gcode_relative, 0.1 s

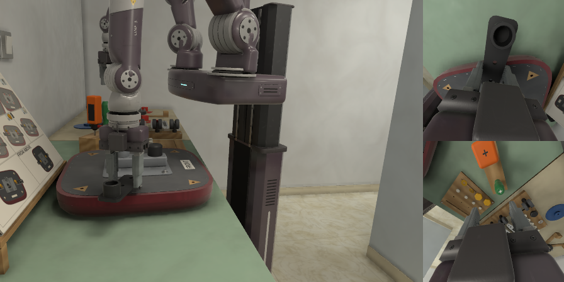R 297 -414 1073, 0 -1 -100, 70 -71 1, 68. L 351 262 900, 0 0 -100, 86 -51 0, 46. Base. Camera 452 945 1156, -40 -89 -23, -91 40 4

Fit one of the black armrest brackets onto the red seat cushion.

T2 G91 G1 X-10.9 Y-13.3 Z2.0 A-0.1 B-0.1 C5.8 S35.6
